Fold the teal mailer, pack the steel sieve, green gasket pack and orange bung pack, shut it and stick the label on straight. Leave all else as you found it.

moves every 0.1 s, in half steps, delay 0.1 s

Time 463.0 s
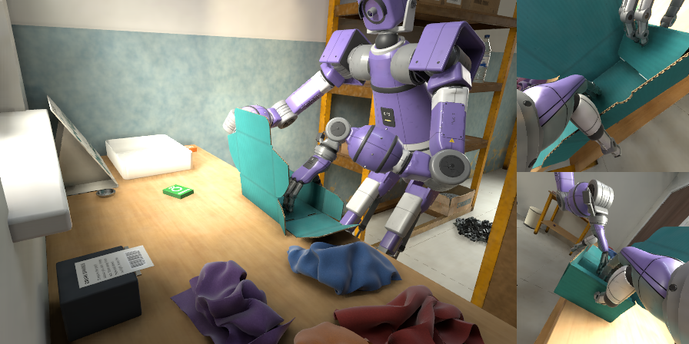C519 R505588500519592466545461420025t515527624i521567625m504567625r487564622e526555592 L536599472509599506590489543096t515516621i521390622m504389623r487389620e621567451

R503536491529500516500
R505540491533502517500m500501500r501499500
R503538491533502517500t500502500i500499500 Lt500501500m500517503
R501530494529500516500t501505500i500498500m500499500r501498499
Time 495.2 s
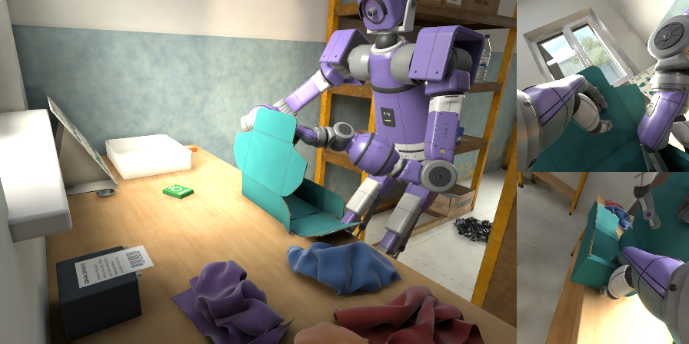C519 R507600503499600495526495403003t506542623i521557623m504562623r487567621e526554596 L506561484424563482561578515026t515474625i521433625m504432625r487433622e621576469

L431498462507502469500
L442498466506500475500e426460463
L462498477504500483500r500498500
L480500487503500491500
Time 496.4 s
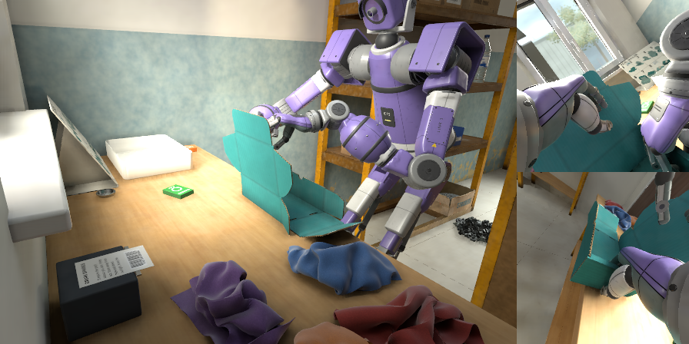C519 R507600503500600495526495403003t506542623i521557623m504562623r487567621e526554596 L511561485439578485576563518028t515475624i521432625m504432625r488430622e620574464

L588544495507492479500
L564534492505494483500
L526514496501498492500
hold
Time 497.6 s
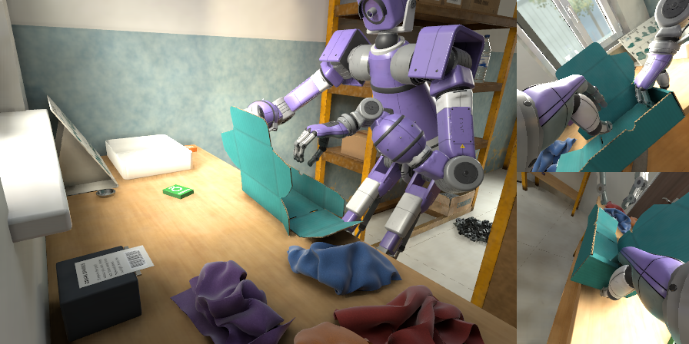C519 R506590502500600498526498403008t506539624i521559623m504564623r487569621e522550594 L536568475459591494586540532032t515476624i521430625m504430625r488429622e637570455

R505434495504524499500t501498500i500502500m500502500r500502500 L529502465511496490500t500501500r500499500e528478469
R508460497502528500500t505487500i500511501m500510501r500508500 L529502465513498490500
R510476498500530500500t506491500i500506501m500504501r500502500 L527502467513498490500
R516488498500534500500t506489500i500510501m500508501r500506500 L526504470513498490500
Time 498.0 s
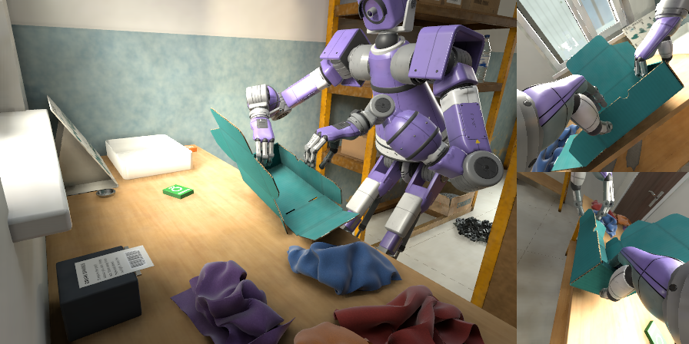C519 R508578501500600500508500400020t508532624i521565624m504570624r487574621e521548595 L543568468466594501588531537032t514477624i521430625m504429625r488428622e643565449

R518490499500538500500t504494500i500507501m500505501 L524502470513498492500i500499500m500499500
R520492499500538500500t503490501i500512501m500511501r500510500 L522502470513498492500
R522492499500538500500t502495501i500507501m500506501r500506500 L520502475513498492500
R524494496500540500500t501491500i500510500m500509500r500509500 L520504475513498492500
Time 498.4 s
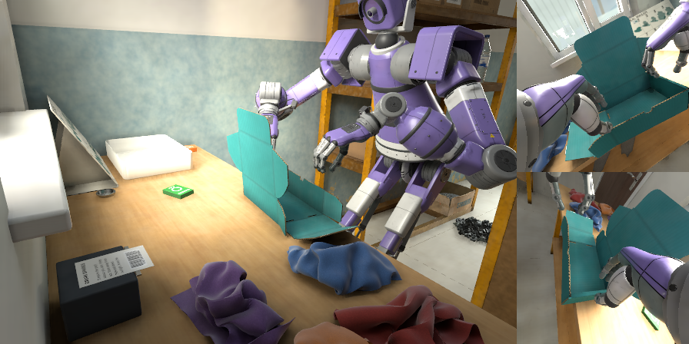C519 R512575501500600500480500402041t514522624i521576625m504579625r487581621e523550595 L548569462472595510589522541033t514477624i521429625m504429625r488428622e649561444

R522496497500538500500t501496500i500505500m500505500r500504500 L519504477511500494500
R519498495500536500500t501491500i500509500m500509500r500508500 L517508477513500494500
R521500493500536500500t501495500i500505500m500505500r500504500 L517512477515500494500
R521504491500536500500t500491500i500509500m500509500r500509500 L516516475517500495500
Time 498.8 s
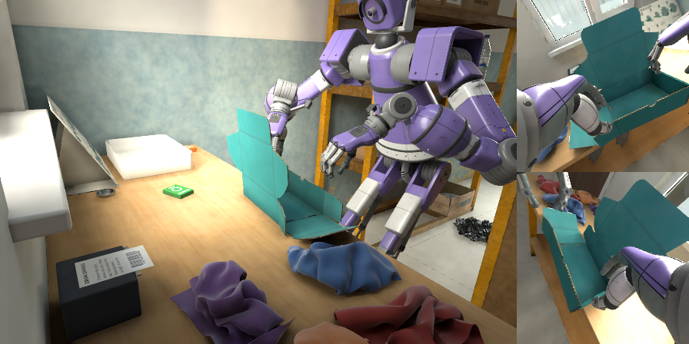C519 R516574500500600500454500411057t515514625i521585625m504587626r487589621e526555591 L552570457476595519589514543034t514477624i521429625m504428625r488428622e655556441

R521512489502536500500t500495500i500505500m500505500r500505500 L518522475517500495500
R520524487502536500500t500491500i500509500m500509500r500509500 L517526477518500497500
R520534485502538500500i500505500m500505500 L515528479518500497500
R518542487502534500500t500490500i500509500m500509500r500507500 L511530482518500497500
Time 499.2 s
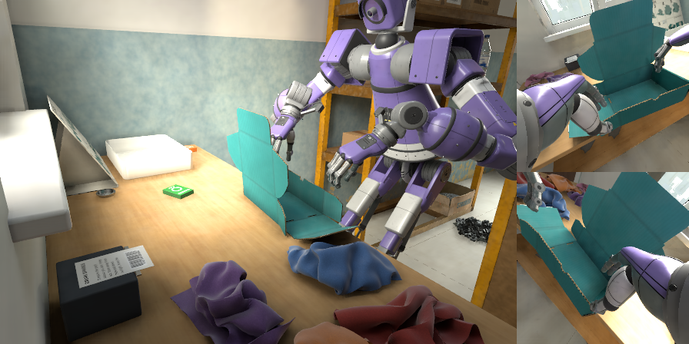C519 R521578498501600500432501427075t515506625i521595626m504596626r487598622e530561583 L556575453479592532590505544034t514477624i521429625m504428625r488428622e661552441

R518548487502530500500r500506500 L510534484516500500500
R513554490500520500500t500490499i500509498m500510498r500510498e523520490 L506534489512500500500
R507558495500512500500t500488498i500511495m500512495r501512495 L503536493508500501500
R497562496500506500500t500487497i500512494m500513494r500513493 L496540501506500501500
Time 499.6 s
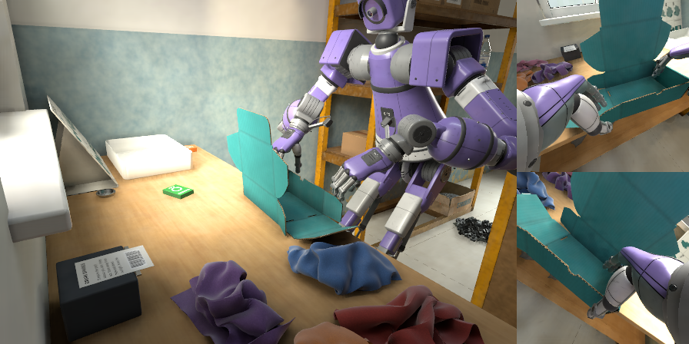C519 R524589495501600501419502442096t515495624i521604625m504606625r487608621e536566581 L558582450480589542590500544034t514477624i521429625m504428625r488428622e664552442

R493562495t500492497i500507496m500507496r500507495 L491542507504500501500
R493554497i500501499m500501499r500502499 L488546512502500502500
R498538498i500497502m500497502r500498502 L486544512502500502500
R500522500i500497502m500496502r500496503 L484534498502500502500
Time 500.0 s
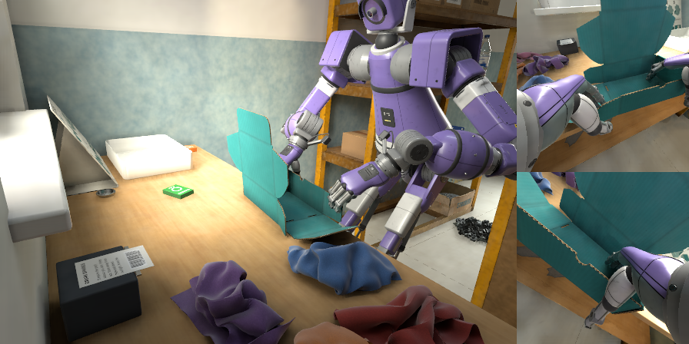C519 R523601495502600501418502443096t515485621i521612620m504615620r487617615e539568583 L556591452479587545590500544034t514477624i521428625m504428625r488428622e663557446

R500516500t500499500i500499501m500499502r500498501 L477522481
Ri500498501m501500500r500494503 L453512473
R500514502t500506502i500495502m501499501r500493504 L431506474
L425500487
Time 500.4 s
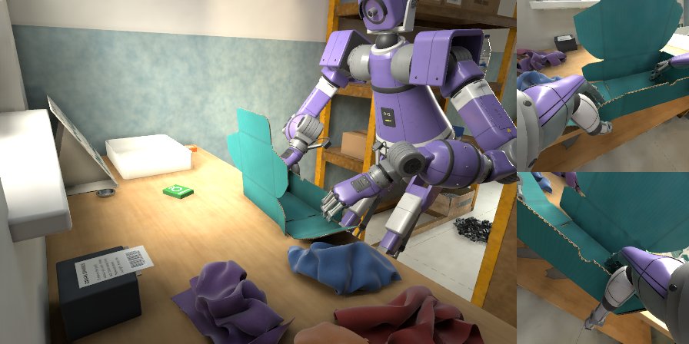C519 R523601494499600499418499443096t515483621i521611622m503614620r487612619e540568583 L548595448478586545590500544034t514478624i521428625m504428625r488428622e653560445

Rt500507502r500496502 L432498506t501500500
Rm501498501 L439500525
L448500540t503498500
L459500551
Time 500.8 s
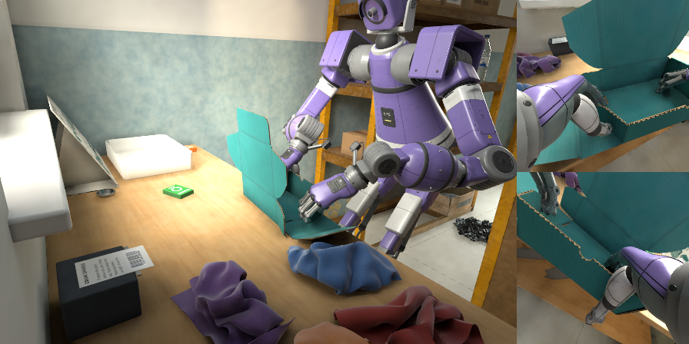C519 R523601494499600499418498443096t515491623i521610622m503614620r488608621e540568583 L535595451479587545590500543036t513480625i521428625m504428625r488428622e640565447

Ri500496501 L474500553t504497500
L487500548
L498500543t503500500
L505502534
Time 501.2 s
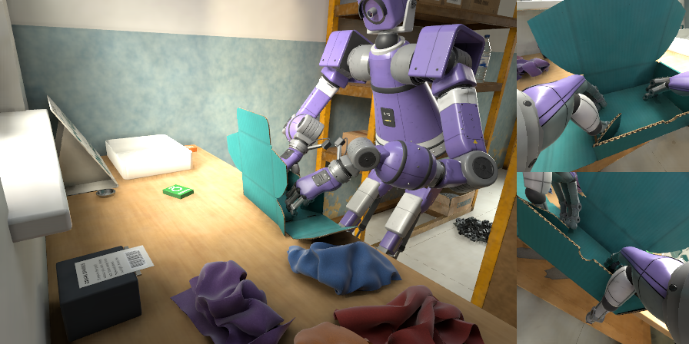C519 R522601494499600499418499443096t515491623i521609622m503614620r488607621e540568583 L530595461478587545590500544033t516476624i521428625m504428625r488428622e636568452

L505502519t501501500
L502502490t501502500
L500500458t500502500
L514494433496500503500t499502500
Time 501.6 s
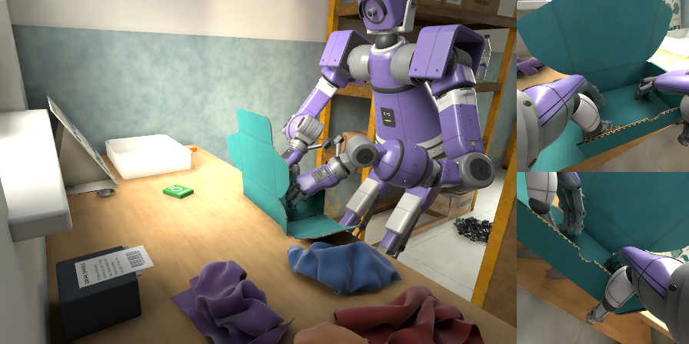C519 R523601494499600499418498443096t515491623i521609622m504613620r488608621e540568583 L531595462479587545590500544033t517477624i521428625m504428625r488428622e637568451

L531488424493500505500t499503500i500499500m500499500r500499500
L549480422485500506500t499502500
L553472421478502503500t499503500i500497500m500497500r500497500
L525470411481504495500t499503500i500496500m500496500r500496500
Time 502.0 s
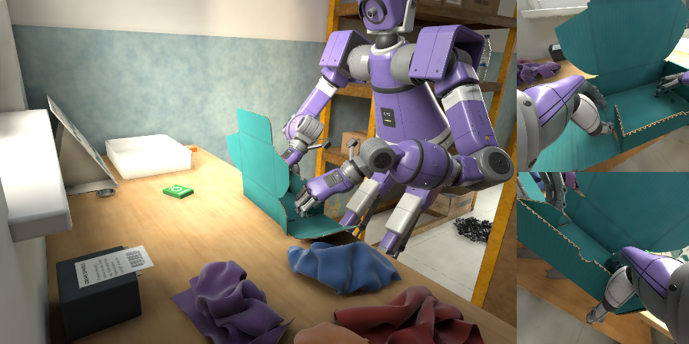C519 R523601494499600499418498443096t515491623i521609622m504613620r488607621e540568583 L538592446476589538590506543037t516479624i521428625m504428625r488427622e647560443

L487472403486504486500t499502500i500498500m500497500r500497500
L443484420492502485500t499505500i500495500m500495500r500495500
L414496452494498487500t500502500i500498500m500498500r500498500
L418506490497496490500t500505500i500495500m500496500r500495500
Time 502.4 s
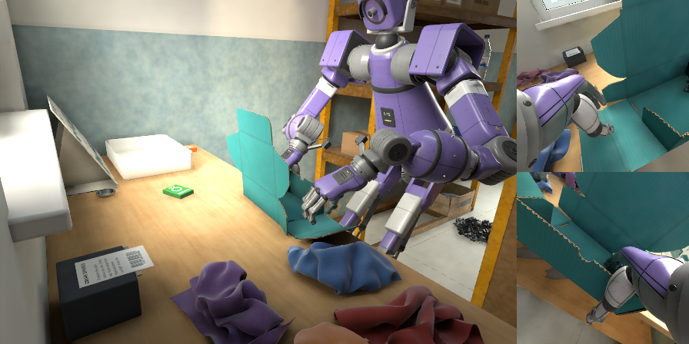C519 R523601494499600499418498443096t515491623i521609622m504613620r488608621e540568583 L534587428484594530591502541045t515483624i521423625m504423625r487422622e633555436

L446514518499494496500m500497500
L488520530502494500500
L523522531505496503500
L545520528509500505500
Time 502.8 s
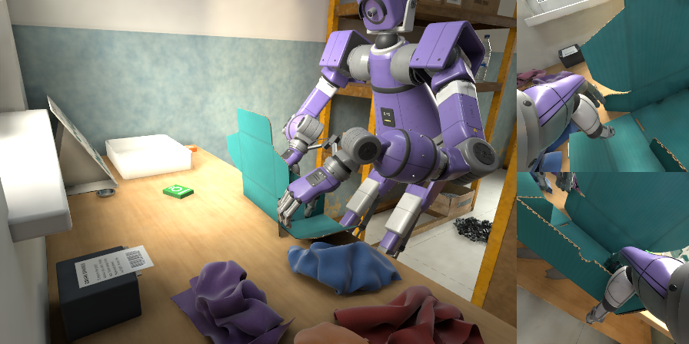C519 R523601494499600499418498443096t515491623i521609622m504613620r488607621e540568583 L526590432486594530590500544052t515487624i521420625m504419625r487419622e629558439

L551516527511500506500
L550514533515500506500
L542514536517500507500
L524510525
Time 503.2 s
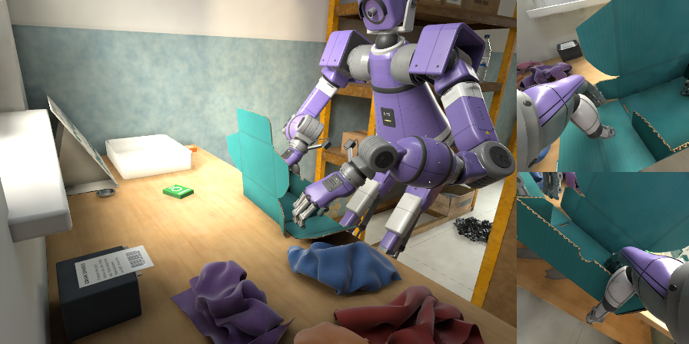C519 R523601494499600499418498443096t515491623i521609622m504613620r488608621e540568583 L536593439481591538590500544053t515487624i521419625m504419625r487418622e642560441

hold
hold
hold
L504506528507500503500
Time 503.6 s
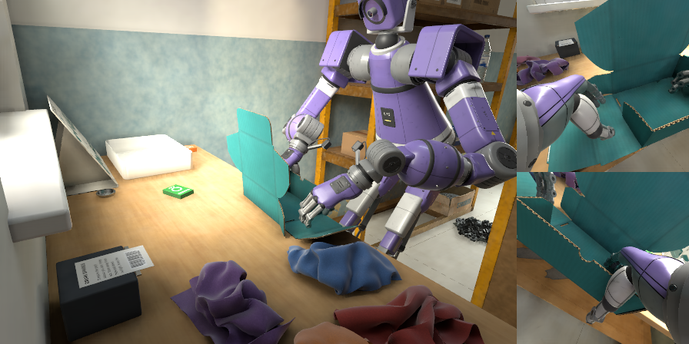C519 R523601494499600499418498443096t515491623i521609622m504613620r488608621e540568583 L538594441480589541590500544053t515487624i521419625m504419625r487418622e644560442

L508510555509498507500
L496510567504496512500
L479506564496492515500
L468504557492490515500
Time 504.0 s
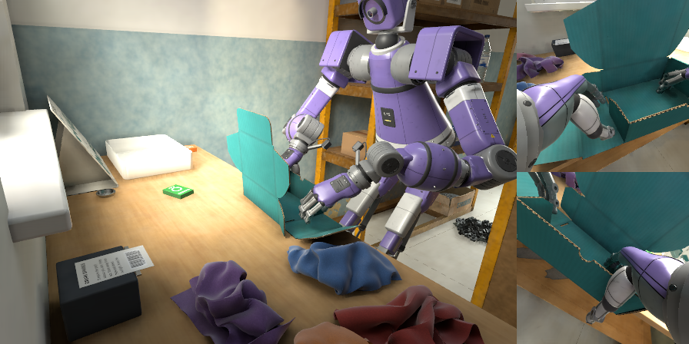C519 R523601494499600499418498443096t515491623i521609622m504614620r488608621e540568583 L538595452473586543589505546053t514487624i521419625m504419625r487418622e646566450

L463502548494490515500
L461502536496492513500t504502500
L465504522495494509500
L473504510t503502500
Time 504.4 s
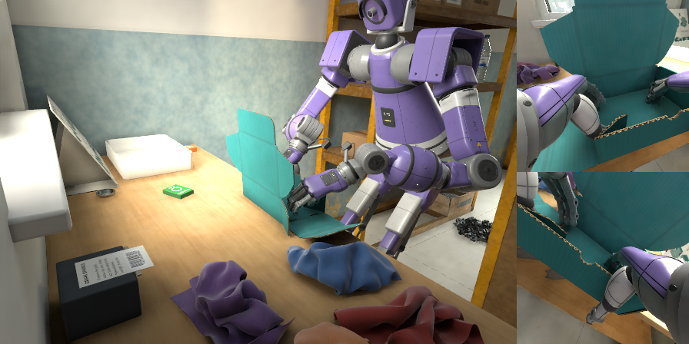C519 R523601494499600499418498443096t515491623i521608622m504613620r488608621e540568584 L530595460462585537585516551052t514486624i521419625m504419625r487418622e642572459

L490502500500498498500
L520498485506506489500
L546492469509512480500
L556486453503516481500
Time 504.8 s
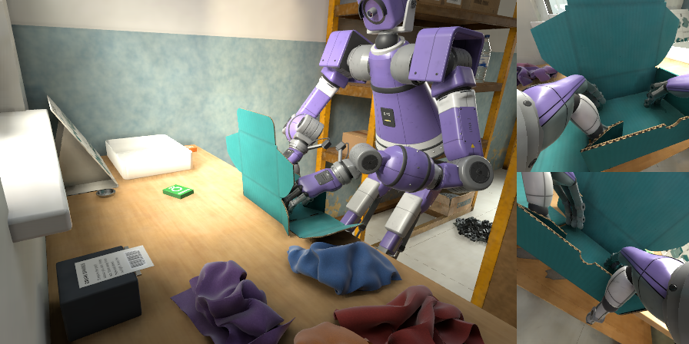C519 R523601494499600498418498443096t515491623i521608622m504613620r488608621e540568584 L531595459467586540586511549053t516487624i521419625m504419625r487418622e643569453

L556482443494518487500t500501500
L556474431484522490500t499500500
L554468427481524493500
L533478450487516496500
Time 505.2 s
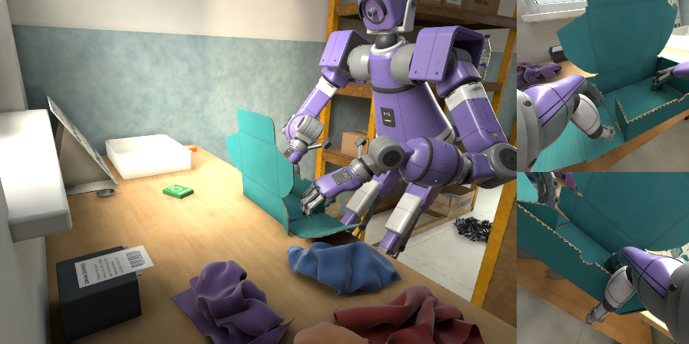C519 R523601494499600499418498443096t515491623i521608622m504614620r488608621e540568584 L544591447481591537593505536054t516488624i521419625m504419625r487418622e651556440

L511492478
hold
L498502500500500498500
L500502500
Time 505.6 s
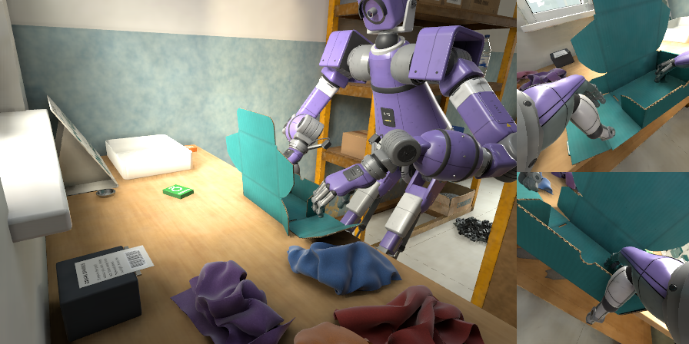C519 R523601494499600499418498443096t515491623i521608622m504614620r488608621e540568584 L547589442484592535595505531053t516488624i521419625m504419625r487418622e652554438

hold
hold
hold
L498502498
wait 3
R500514502 L476496461497486494500
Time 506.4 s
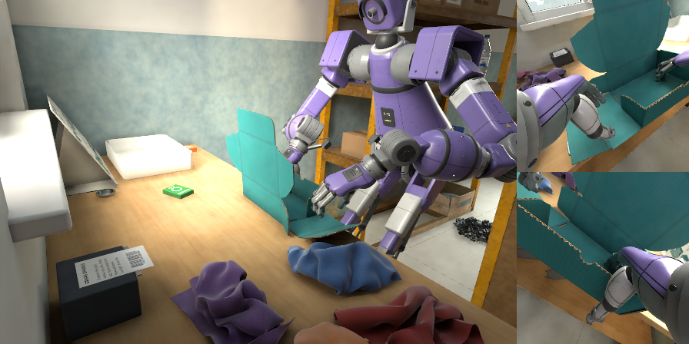C519 R523601494499600499418498443096t515491623i521608622m504614620r488608621e540568584 L547589442484593534595505531053t516488624i521419625m504419625r487418622e652554438

R500516502 L452492422494476489500
R500518502 L435492417497482490500
R502518502 L427496430497492494500
L428500454
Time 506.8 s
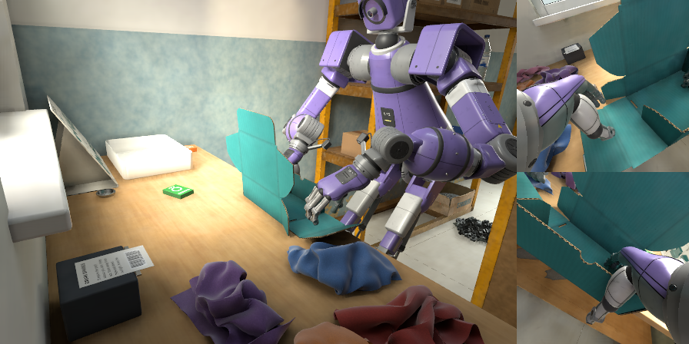C519 R523602494498600498418498443096t515491623i521608622m504613620r488608621e540568584 L537587428486594531591500542053t516488624i521419625m504419625r487418622e636554435

L438504479
L451508497
L465512511
L479516523
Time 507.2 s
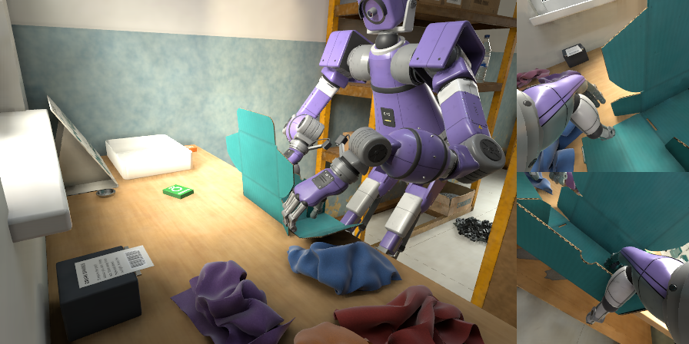C519 R523602494498600498418497443096t515491623i521608622m504614620r487608621e540568584 L525588424487594530591499542053t516487624i521419625m504419625r487418622e625555436

L489516532
L495512523
L502506510500498500500
R500518502 L522506509502498502500
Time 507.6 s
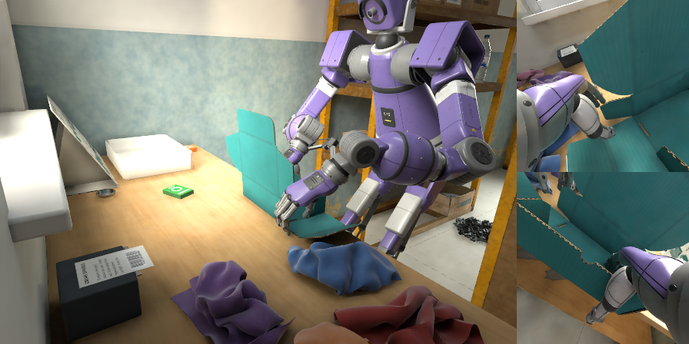C519 R523602494498600498418497443096t515491623i521608622m504614620r487608621e540568584 L523591429486595530591500542053t516487624i521419625m504419625r487418622e625557438

L541510516507500503500
L550514523509500503500
L549514527511500504500
L546514533515500506500
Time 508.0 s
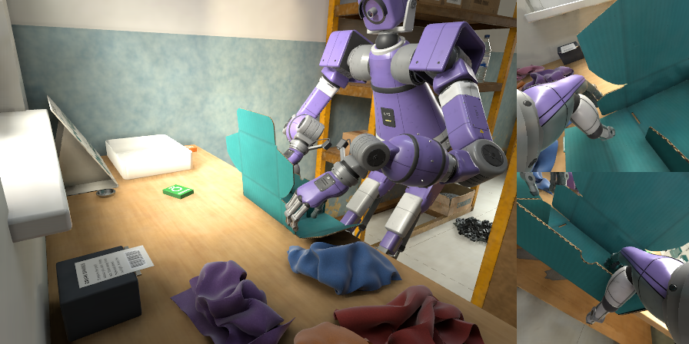C519 R523602494498600498418497443096t515491623i521608622m504613620r487608621e540568584 L532593434484593533590500543054t516487624i521418625m504419625r487418622e636558439

L541514544519502507500
L527512555515500508500i500502500
L514512563511498508500
L494510566504496512500i500503500
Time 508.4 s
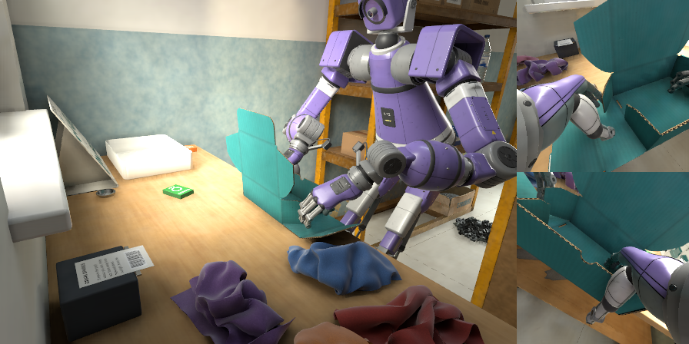C519 R523602494498600498418497443096t515491623i521608622m504613620r487608621e540568584 L539595444478588543590501543054t516487624i521418625m504419625r487418622e646561444

L477506562496492513500
L465504552494490513500
L462502544494492515500
L462502530494494513500
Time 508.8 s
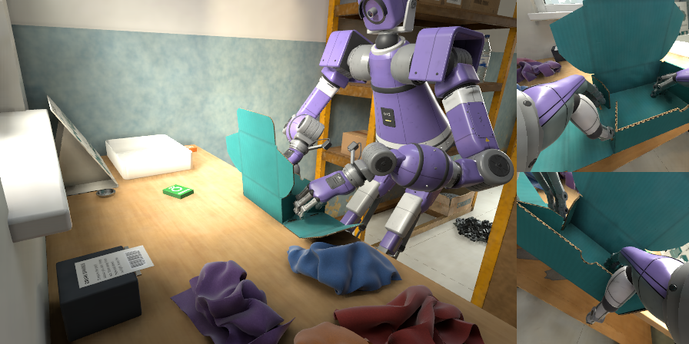C519 R523602494498600498418497443096t515491623i521608622m504613620r487608621e540568584 L534596456467586540587511548052t514487624i521420625m504419625r487418622e645569454

L465502520495494509500
L475502508
L490502500502500500500i500499500
L516498483506506489500i500498500
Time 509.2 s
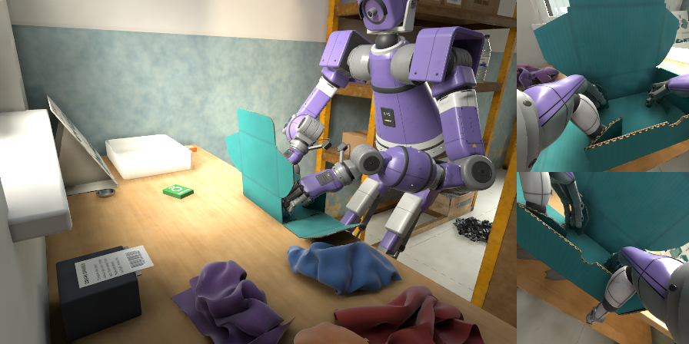C519 R523602494498600498418497443096t515491623i521608622m504614620r487608621e540568584 L528596460462585536585517551052t515487624i521421625m504419625r487418622e641571458

L542494469509512480500
L556488453503516481500
L556482443494518487500
L554474429484522490500
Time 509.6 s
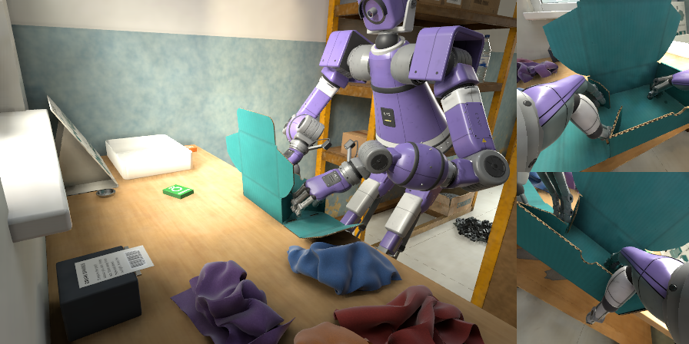C519 R523602494498600498418497443096t515491623i521608622m504614620r487608621e540568584 L538594453475587542590505543053t515487624i521420625m504419625r487418622e647562445

L553468423481524493500
L533478448487516494500
L509492480
hold
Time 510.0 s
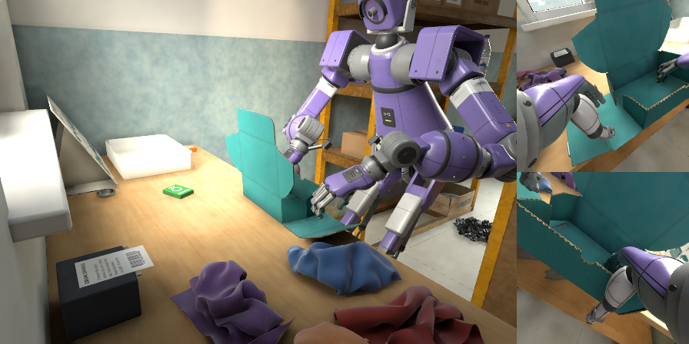C519 R523602494498600498418497443096t515491623i521608622m504614620r487608621e540568584 L547589441484592535595505530053t515487624i521419625m504419625r487418622e652553437

L498502498500500500500
hold
L504502499498502500500t500498500i500502500m500502500r500503500
L531502501490512502500t500496500m500501500
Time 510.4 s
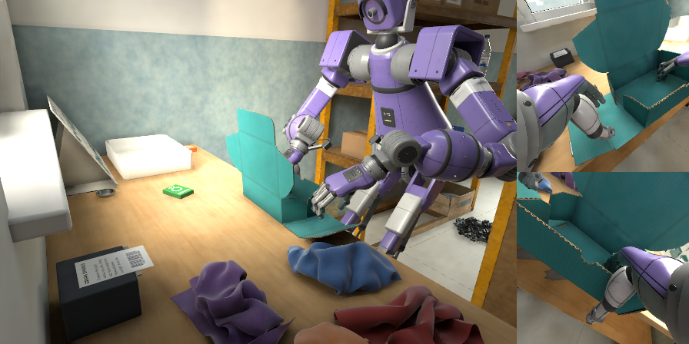C519 R523602494498600498418497443096t515491623i521608622m504614620r487608621e540568584 L547589441484593534595505530052t515487624i521420625m504419625r487419622e652553437

L557500503483524505500t500498500m500502500
L569498504479528507500t500497500i500502500r500503500
L567500502481528509500t500490499i500506500m500504500r500505500
L561502501484528513500t500496500i500505500m500504500
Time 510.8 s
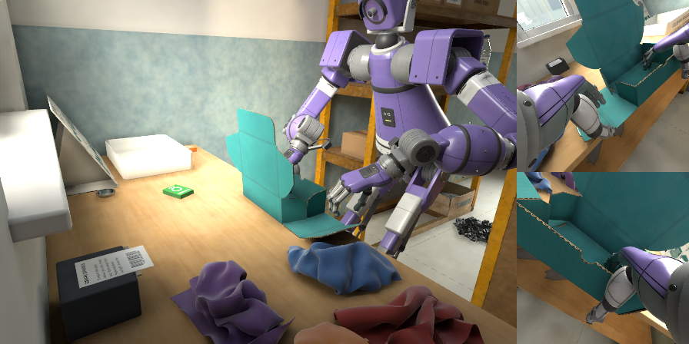C519 R523602494498600498418497443096t515491623i521608622m504614620r487608621e540568584 L561588441485596523599513510044t515482624i521423625m504422625r488423622e666541435

L552502498486528514500t500496500i500505500m500505500r500505500
L542500496488526514500i500503500m500505500
L533502493490524516500t500496500i500503500m500501500
L526508488493524517500t499500500i500501500m500501500
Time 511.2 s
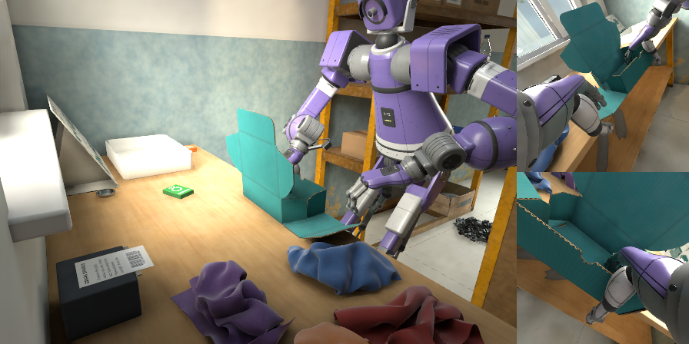C519 R523602494498600498418497443096t515491623i521608622m504614620r487608621e540568584 L571588441478596517596524489035t515478624i521428625m504427625r488428622e675528433

L522514485495524521500t500497500i500503500m500501500
L520520485497526523500t500493499i500505499m500503500
L520526487500528526500t500499500i500501500m501500500
L516530487502528528500t500502500i500498500m500501500
